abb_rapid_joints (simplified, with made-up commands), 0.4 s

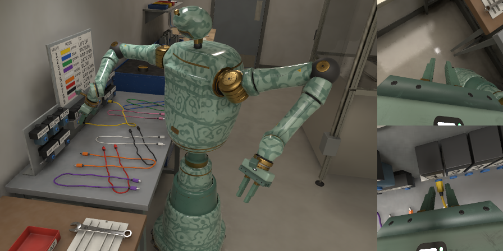R joints 93 71 -120 113 67 -77 125, 436 -441 112, 34 -34 -88, -70 -72 1, 26. L joints 50 128 -103 138 33 -15 56, 190 480 153, 50 0 -87, -1 -100 0, 25. Torso joints 422. Base. Camera 822 942 827, -55 -69 -47, -80 60 5
T_ROB_R: MoveAbsJ [93.3,71.0,-120.5,112.9,67.0,-77.4,125.5], v10, fine, tool0;
T_ROB_R: g_MoveTo 25.5;
T_ROB_L: MoveAbsJ [50.0,128.4,-103.3,138.0,32.8,-14.5,56.3], v10, fine, tool0;
T_ROB_L: g_MoveTo 25.0;
Set_torso [421.8];
Set_base [0.0,0.0,0.0];

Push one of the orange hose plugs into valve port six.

T_ROB_R: MoveAbsJ [98.4,68.8,-120.8,127.8,74.6,-94.1,141.5], v300, fine, tool0;
T_ROB_L: MoveAbsJ [49.8,128.2,-102.9,138.0,33.0,-14.6,56.4], v10, fine, tool0;
Set_base [0.1,-0.1,0.0];
